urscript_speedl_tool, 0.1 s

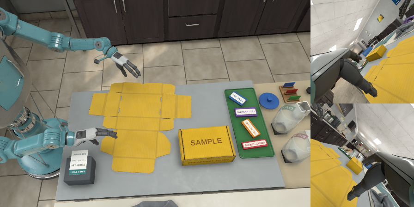R -278 1025 467, 58 81 7, 81 -58 9, 96, tips 15 -12 123, 21 106 124, 4 106 125. L -180 1025 828, 46 81 -36, -64 58 51, 96, tips 15 12 123, 21 -106 124, 4 -106 125. Base. Camera 1950, -4 84 53, 100 5 0

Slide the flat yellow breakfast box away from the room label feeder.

speedl(in_tool([0.000, 0.000, 0.000, 0.00, 0.00, 0.00]), a=5) # right
rq_move(0) # right
set_thumb([0.000, 0.000, 0.000]) # right
set_index([0.000, 0.000, 0.000]) # right
set_middle([0.000, 0.000, 0.000]) # right
speedl(in_tool([0.000, 0.000, 0.000, 0.00, 0.00, 0.00]), a=5) # left
rq_move(0) # left
set_thumb([0.000, 0.000, 0.000]) # left
set_index([0.000, 0.000, 0.000]) # left
set_middle([0.000, 0.000, 0.000]) # left
set_base([-0.149, 0.227, -0.10])
